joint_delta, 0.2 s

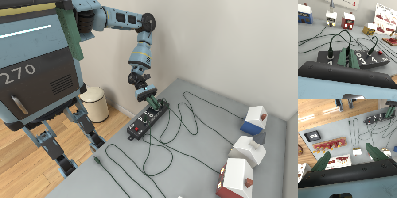R joints 123 17 -71 85 -72 115 -105, 426 -66 1284, 0 0 -100, 0 100 0, 110. L joints 71 74 -124 118 -75 -56 -41, 382 321 874, 92 -32 -20, -33 -94 0, 11. Torso joints 491. Base. Camera 662 -116 1390, -44 59 -67, 79 61 2

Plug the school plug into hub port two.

R501499500498500501499500 L497492500491505504502490 B500500500
